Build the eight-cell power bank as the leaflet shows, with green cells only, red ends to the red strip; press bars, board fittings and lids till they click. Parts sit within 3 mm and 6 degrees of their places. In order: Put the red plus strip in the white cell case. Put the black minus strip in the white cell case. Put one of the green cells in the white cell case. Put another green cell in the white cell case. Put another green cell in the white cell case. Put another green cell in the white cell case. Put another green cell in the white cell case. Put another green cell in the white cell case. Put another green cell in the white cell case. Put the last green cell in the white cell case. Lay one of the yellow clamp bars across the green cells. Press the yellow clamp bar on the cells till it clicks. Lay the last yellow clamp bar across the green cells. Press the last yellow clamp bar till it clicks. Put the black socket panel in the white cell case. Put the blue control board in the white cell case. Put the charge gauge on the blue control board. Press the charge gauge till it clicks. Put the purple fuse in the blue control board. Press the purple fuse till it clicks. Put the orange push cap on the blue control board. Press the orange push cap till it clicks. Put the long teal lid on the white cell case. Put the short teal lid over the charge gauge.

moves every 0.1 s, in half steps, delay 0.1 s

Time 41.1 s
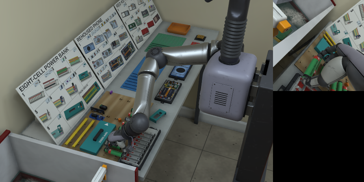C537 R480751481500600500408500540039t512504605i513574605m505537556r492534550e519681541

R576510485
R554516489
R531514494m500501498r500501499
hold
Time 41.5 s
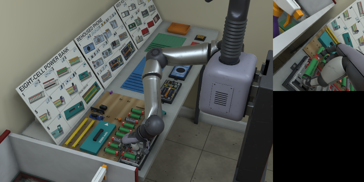C537 R492752479500600500408500540039t512504605i513574605m505537554r491535548e519682541

R506506498
hold
Rt502522498r500501499
hold
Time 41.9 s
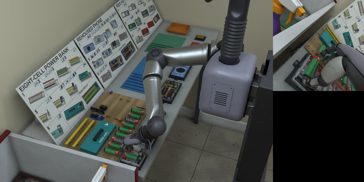C537 R493753479500600500408500540040t512504605i513574605m505538552r491535548e519682540

hold
R502502499
R503504498500500503500
R503508498
R502512499
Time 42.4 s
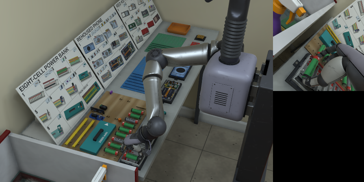C537 R493753479500600500408500540040t513504605i513574605m505538552r491536547e519682540

R500514500501500502500
R500516500t501517499i501483499
Rt500506500i500494500
Rt500499500i500501500
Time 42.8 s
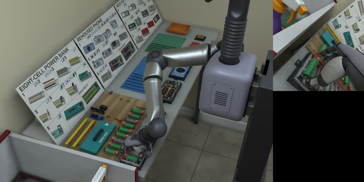C537 R493755479499600500408499540040t513504605i513574605m505538552r491536547e519683539

Rt500498500i500502500
Rt500497500i500503500
Rt500496500i500504500
Ri500504500m500499504r500499504
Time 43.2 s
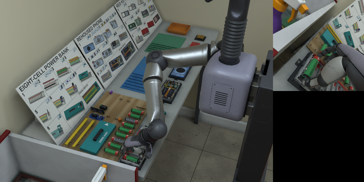C537 R493756479498600501408498540044t513501604i513577605m505538552r491536547e519684539

Rm500498506
Rt500499500m500499507r500499504
Rm500500505r500499504
Rm500500504r500499504
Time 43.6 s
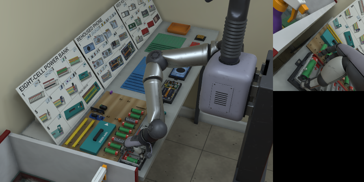C537 R493756479498600501408498540048t513498604i513581605m505536558r491535551e519684539

Rr500499504
Rm500500502
hold
hold
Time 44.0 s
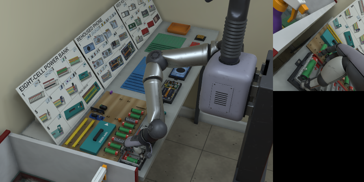C537 R493756479498600501408498540049t513498604i513581605m505536562r492534555e519684539

R498492501
R495482506t500499500e501496514
R478478527
R459482549499500498500
R439488572
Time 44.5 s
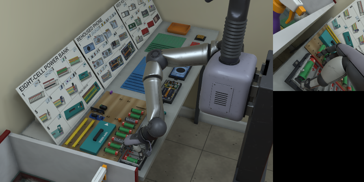C537 R492753480498600501408498540049t513497604i513581605m505536562r492534555e519683541

R427496586
R425504587499500498500
R432510579
R449518559
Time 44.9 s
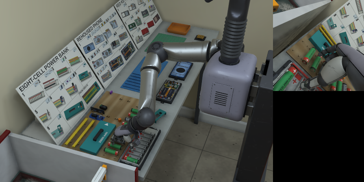C537 R482752492499600500408499540050t513497604i513581605m505536562r492534555e521679550

R468524537
hold
R495514506
hold
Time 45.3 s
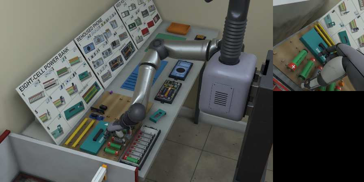C537 R475755499500600500408500540050t513497604i513581605m505536562r492534555e522679554

hold
R500502500
hold
R500502500
R500512500
R500520500e502516499
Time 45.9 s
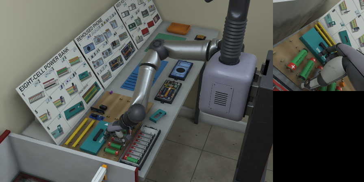C537 R475756500500600500408500540050t513497604i513581605m505536562r492534555e522679554

R500526500e501522494
R500526500
hold
hold
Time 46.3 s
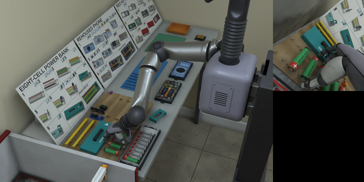C537 R475759500500600500408500540050t513497604i513581605m505536562r492534555e522682554

hold
R502504499t500505500i500496500
Ri500495500
Rt500505500i500495500
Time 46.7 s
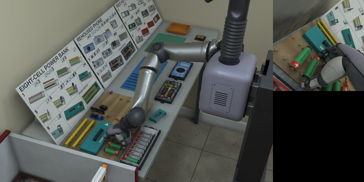C537 R475760500500600500408500540046t513499605i513579605m505536562r492534555e522683554

Rt500505500i500495500
Rt500501500i500499500
Rt500509501i500491501m500500499r500500499
Rt501517500i501483500m500500497r500500497
Rt501523499i501477499
R500500500m500500497
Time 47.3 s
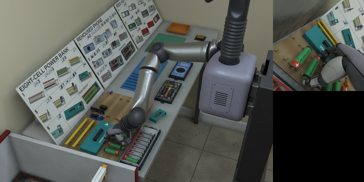C537 R475760499500600500408500540040t513503605i513575606m505537561r492534554e522683554

R500492500i501478498m500500497r500500498
R502480499r500500498
R514460489m500500497r500500498
R533448475t501522498r500500498
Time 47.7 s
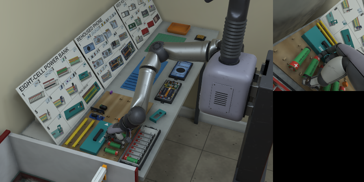C537 R475758499500600500408500540039t513503605i512574606m505537557r492534551e522682554

R559456452
R582472436m500500498r500501498e490494470
R587488429e489508458
R583500434e490516457
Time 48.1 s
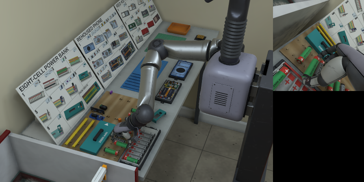C537 R484751492500600500408500540039t513504605i512574606m505537555r492534549e521678552

R562510450i502478498m500501498r500501498e493520465
R545516466
R524514482
hold
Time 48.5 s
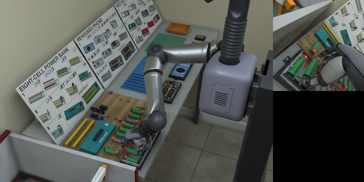C537 R494752485500600500408500540040t513504605i512574606m505538553r492536547e520681546

hold
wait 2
R503502498501498502500
R503504498502496503500
R503508498
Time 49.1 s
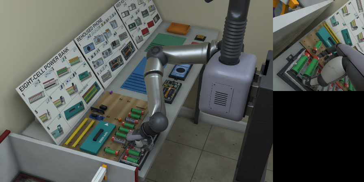C537 R495753484500600500408500540040t513504605i512574606m505538553r492536547e520682545

R502512499502498503500
R502516499t500522498r500501500
R502516499t500516499i502484499
R502512499t500505500i501494500r499500500
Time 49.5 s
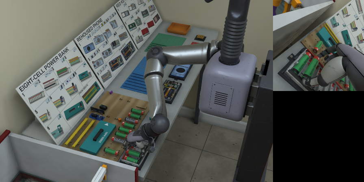C537 R495754484498600501408498539040t513504605i512574606m505538553r492536547e520682544

R500508500t501499500i500501500r500499500
Rt500498500i499502500
Rt500497500i499503500
Rt500497500i500503500
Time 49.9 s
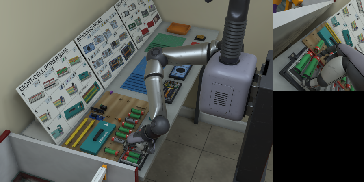C537 R495756484498600501408497539043t513501605i513576606m505538553r491536547e520683544

hold
hold
Ri500501500m500499504r500499504
Rt500499500i500502500m500500505
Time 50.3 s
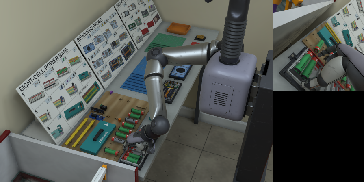C537 R495756484498600501408497539047t513498604i513579606m505538553r491535547e520683544

Rm500500505r500499505
Rm500500505r500499505
Rm500500504
Rm500499504r500500503
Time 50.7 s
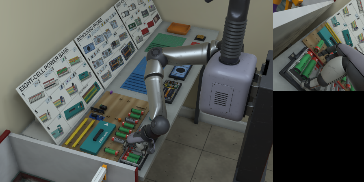C537 R495756484498600501408497539049t513498604i513581606m505537558r492534552e520683544

hold
R500500500
R500492500
R496482501i500501500
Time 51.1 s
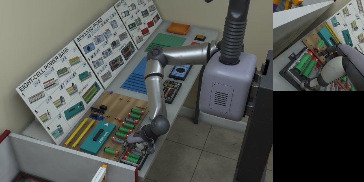C537 R495756484498600501408497539049t513497604i513581606m505536562r492534555e520683544

R473478508
R446482518499500498500
R416488529
R401496535499502496500e502490516
